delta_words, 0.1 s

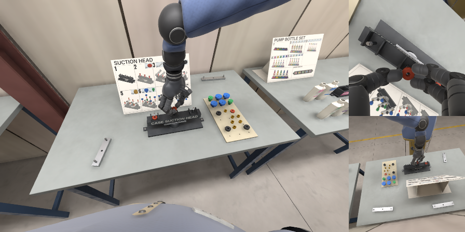R 0 451 437, 1 100 0, -71 1 -70, 15, tips 0 -19 158, 15 18 160, -15 17 160. Base. Camera 576, 0 76 66, 100 0 0

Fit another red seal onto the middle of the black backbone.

R down 6 close 15t500503499i500498499m500499500
